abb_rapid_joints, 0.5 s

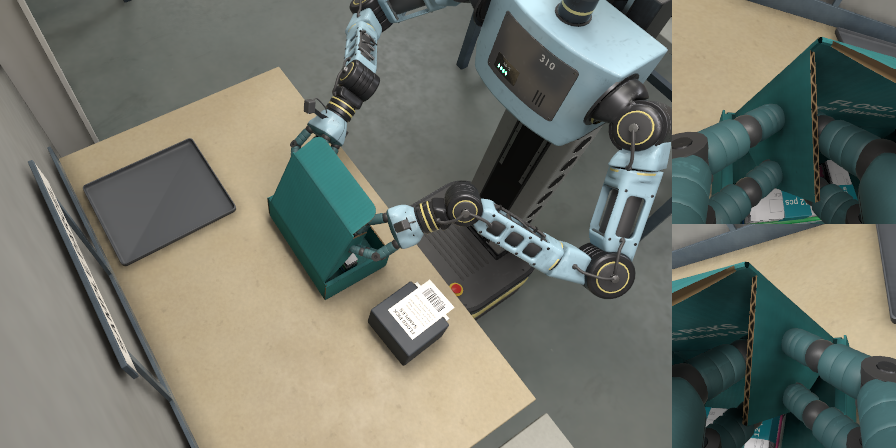R joints 25 47 -39 123 18 -53 154, 565 -138 155, 84 30 -46, 13 -92 -37, 0, tips 19 -9 131, 19 6 130, -19 6 131, -19 -9 132. L joints 32 36 -46 118 14 -56 154, 572 71 155, 82 -35 -46, -18 -91 37, 0, tips 19 8 132, 19 -7 131, -19 -8 130, -19 7 131. Torso joints 675. Base. Camera 923 434 1133, -31 -38 -87, -83 56 5
T_ROB_R: MoveAbsJ [25.2,46.5,-38.6,122.6,18.1,-52.5,153.7], vmax, fine, tool0;
T_ROB_R: g_MoveTo 0.0;
T_ROB_R: Set_thumb [18.7,-9.1,131.1];
T_ROB_R: Set_index [18.6,6.3,129.9];
T_ROB_R: Set_middle [-18.6,6.4,131.0];
T_ROB_R: Set_ring [-18.6,-8.6,132.1];
T_ROB_L: MoveAbsJ [32.2,36.1,-46.4,117.7,14.3,-56.5,153.6], vmax, fine, tool0;
T_ROB_L: g_MoveTo 0.0;
T_ROB_L: Set_thumb [18.6,7.8,131.6];
T_ROB_L: Set_index [18.6,-7.0,130.7];
T_ROB_L: Set_middle [-18.6,-8.0,129.9];
T_ROB_L: Set_ring [-18.6,6.9,131.4];
Set_torso [674.9];
Set_base [0.0,0.0,0.0];

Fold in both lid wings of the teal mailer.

T_ROB_R: MoveAbsJ [-2.8,37.9,-26.7,120.9,-17.1,-24.9,148.7], vmax, fine, tool0;
T_ROB_R: Set_thumb [18.7,-0.5,127.1];
T_ROB_R: Set_index [18.6,-2.5,126.1];
T_ROB_R: Set_middle [-18.6,-7.4,124.5];
T_ROB_R: Set_ring [-18.6,7.4,124.1];
T_ROB_L: MoveAbsJ [6.7,32.2,-37.6,117.0,-20.1,-29.8,149.1], vmax, fine, tool0;
T_ROB_L: Set_thumb [18.6,8.6,131.5];
T_ROB_L: Set_index [18.6,-8.5,130.7];
T_ROB_L: Set_middle [-18.6,-9.0,129.9];
T_ROB_L: Set_ring [-18.6,8.1,131.4];
Set_base [0.2,-0.1,0.0];
